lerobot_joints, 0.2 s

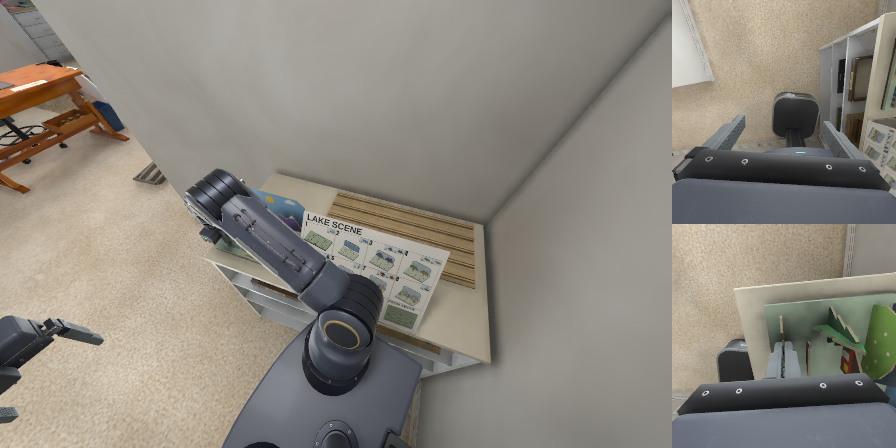R joints -8 66 -30 61 9 54 158, 618 -248 869, 0 0 -100, 21 -98 0, 2. L joints -30 16 -12 96 -16 76 23, 420 151 1153, 0 0 -100, 0 -100 0, 110. Torso joints 582. Base. Head -58 52. Camera 14 -64 1589, 33 -53 -79, -85 -53 0
{"right_j1.pos": -8.2, "right_j2.pos": 66.2, "right_j3.pos": -29.8, "right_j4.pos": 61.3, "right_j5.pos": 8.9, "right_j6.pos": 54.2, "right_j7.pos": 158.4, "right_grip.pos": 2, "left_j1.pos": -29.8, "left_j2.pos": 15.8, "left_j3.pos": -11.8, "left_j4.pos": 95.9, "left_j5.pos": -16.4, "left_j6.pos": 75.7, "left_j7.pos": 23.3, "left_grip.pos": 100, "t1.pos": 581.6, "forward.pos": 0.0, "left.pos": 0.0, "turn_left.pos": 0.0, "pan.pos": -57.9, "tilt.pos": 51.6}

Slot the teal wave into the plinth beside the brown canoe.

{"right_j1.pos": -7.9, "right_j2.pos": 66.9, "right_j3.pos": -29.7, "right_j4.pos": 61.0, "right_j5.pos": 9.0, "right_j6.pos": 53.9, "right_j7.pos": 158.3, "right_grip.pos": 12, "left_j1.pos": -29.8, "left_j2.pos": 15.8, "left_j3.pos": -11.8, "left_j4.pos": 95.9, "left_j5.pos": -16.4, "left_j6.pos": 75.7, "left_j7.pos": 23.3, "left_grip.pos": 100, "t1.pos": 581.6, "forward.pos": 0.0, "left.pos": 0.0, "turn_left.pos": 0.0, "pan.pos": -57.8, "tilt.pos": 51.6}
